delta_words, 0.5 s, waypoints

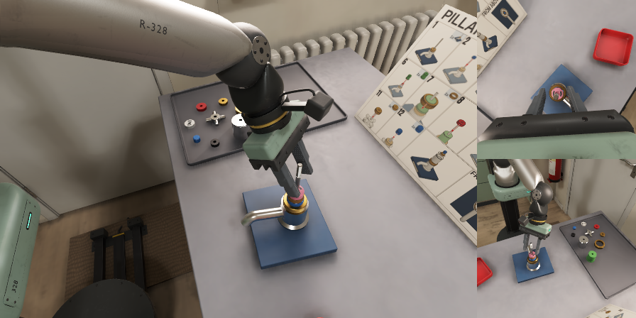R 70 378 268, 37 90 -23, -53 0 -84, 43. Base. Camera 530, -7 76 64, 100 9 0

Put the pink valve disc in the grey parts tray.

R down 29 ccw 1 B500499500
